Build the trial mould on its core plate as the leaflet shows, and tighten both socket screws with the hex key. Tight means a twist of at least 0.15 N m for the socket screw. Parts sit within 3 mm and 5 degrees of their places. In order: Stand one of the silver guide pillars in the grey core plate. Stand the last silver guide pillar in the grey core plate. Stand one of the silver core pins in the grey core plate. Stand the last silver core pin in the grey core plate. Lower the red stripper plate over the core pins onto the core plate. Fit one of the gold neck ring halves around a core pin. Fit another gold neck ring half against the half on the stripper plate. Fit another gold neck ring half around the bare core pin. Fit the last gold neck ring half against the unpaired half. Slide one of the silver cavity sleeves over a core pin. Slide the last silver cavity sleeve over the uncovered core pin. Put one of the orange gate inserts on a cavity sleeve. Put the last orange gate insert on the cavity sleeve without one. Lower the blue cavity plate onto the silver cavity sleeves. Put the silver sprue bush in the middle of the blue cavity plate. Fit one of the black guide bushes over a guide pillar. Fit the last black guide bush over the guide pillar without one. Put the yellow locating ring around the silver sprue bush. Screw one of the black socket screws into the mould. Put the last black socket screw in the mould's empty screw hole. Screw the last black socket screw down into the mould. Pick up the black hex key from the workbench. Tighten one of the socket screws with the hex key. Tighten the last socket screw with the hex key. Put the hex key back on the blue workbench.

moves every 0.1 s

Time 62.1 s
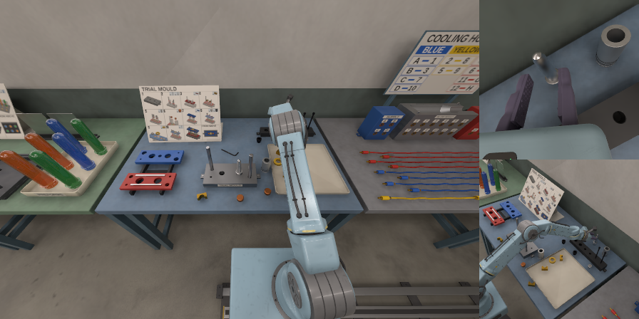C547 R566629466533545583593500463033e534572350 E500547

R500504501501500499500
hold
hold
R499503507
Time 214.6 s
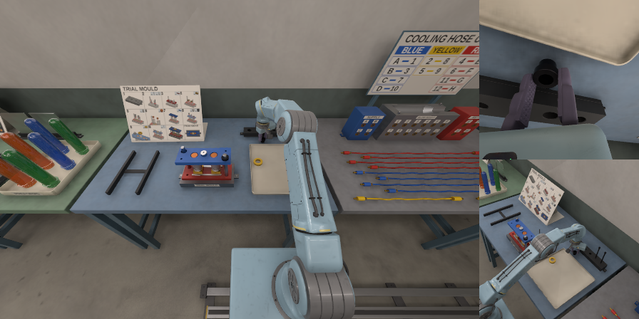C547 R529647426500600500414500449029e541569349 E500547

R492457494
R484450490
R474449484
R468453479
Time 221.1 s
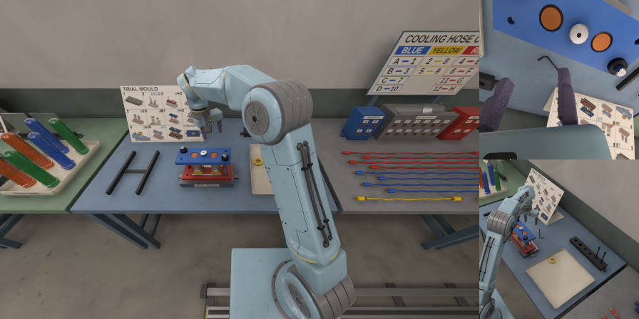C547 R468601374505600495419501441059e514536313 E500547

R559512511497494497500
R558516510497495498500
R555520510497495498500
R552526510497495498500
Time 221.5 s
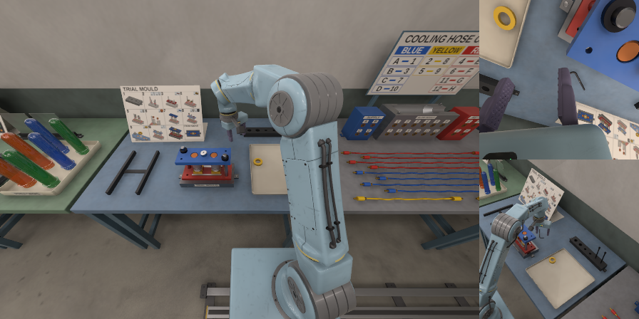C547 R494609378508599490424500435059e525533314 E500547

R549532510498495498500
R545537509498495498500
R538543507498496498500
R530550506
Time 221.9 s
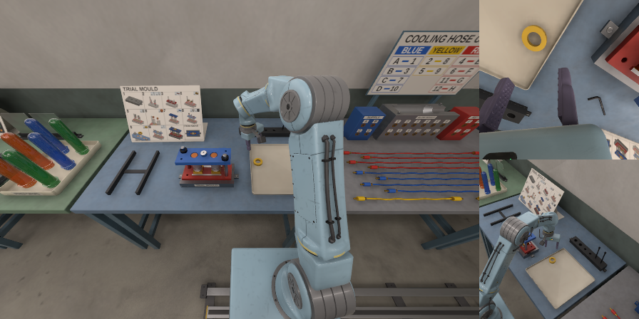C547 R512626382511599488429499430059e532536320 E500547

R521551504500498499500
R512544502
R505531501
R502516500500500500500
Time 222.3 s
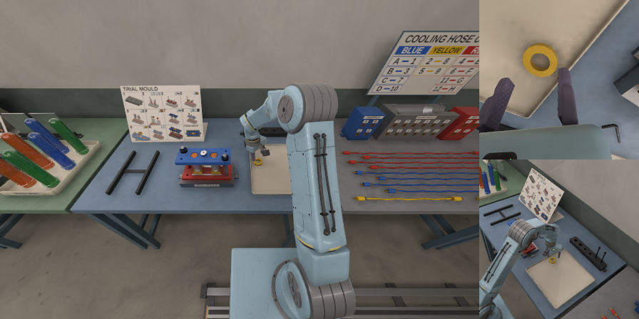C547 R517643382512599487430499429059e533542327 E500547

R500504500
hold
hold
R502505497500488499500
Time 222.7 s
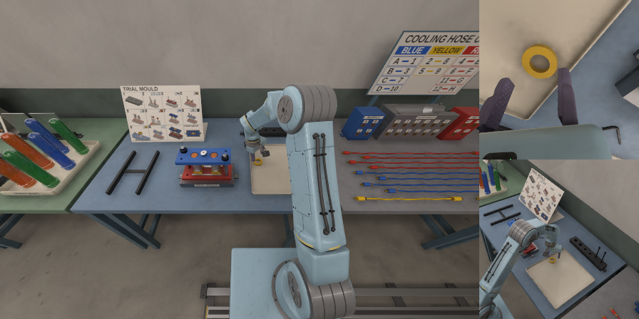C547 R517644382512599488432499427059e533543328 E500547

R505511494500478499500
R505515494500482500500
R504516496500490500490
R504512500
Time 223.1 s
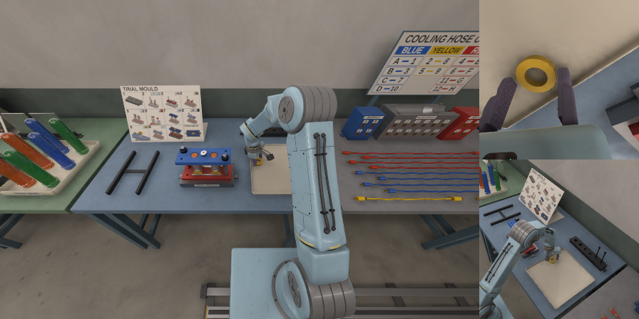C547 R519650380515598491450499413051e534543329 E500547

R503505503500499500460
R502501502500500500460
R500501501500500500490
R500501500500500500490
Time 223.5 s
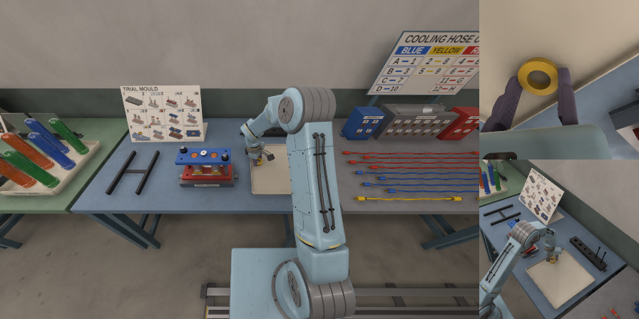C547 R519651381515598491451499413046e534544330 E500547

R500501500500500500490
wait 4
R500488500
R498473499
R494458497500499500500
